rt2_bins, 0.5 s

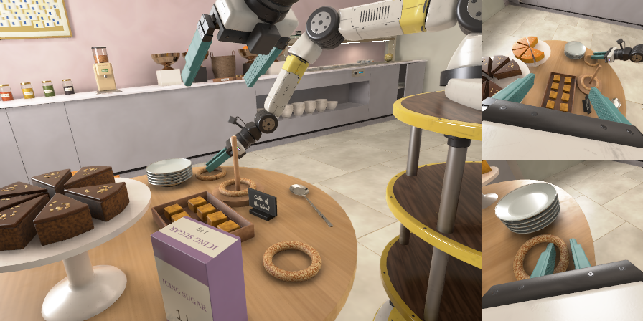R 852 -204 664, 77 29 -57, 35 -94 1, 31. L 616 250 998, 63 -45 -63, -65 -75 -12, 110. Camera 442 743 1021, 28 -91 -32, -96 -27 -7

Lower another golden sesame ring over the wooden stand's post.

0 128 128 128 128 128 128 207 128 128 128 128 128 128 0
